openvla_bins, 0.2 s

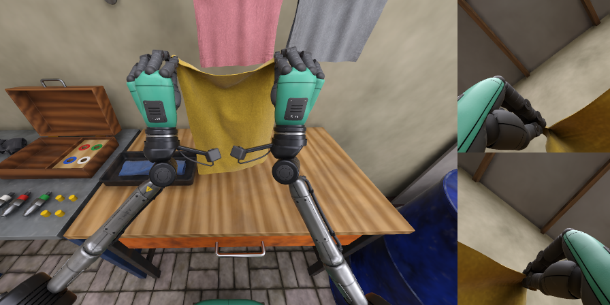R 105 -188 310, 0 -89 45, 0 -45 -89, 0, tips 16 43 126, 21 51 126, 8 49 127, -12 47 122, -28 49 109. L -116 -184 312, 1 -89 46, 0 46 89, 0, tips 13 -45 124, 22 -48 125, 6 -50 127, -13 -47 122, -28 -49 110. Base. Head 0 34. Camera 1310, 0 -75 -66

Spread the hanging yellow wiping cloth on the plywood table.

128 128 128 128 128 128 0 128 128 128 128 128 128 128 128 128 128 128 128 128 128 128 128 128 128 128 128 128 1 128 128 128 128 128 128 128 128 128 128 128 128 128 128 128 130 108 128 128 128
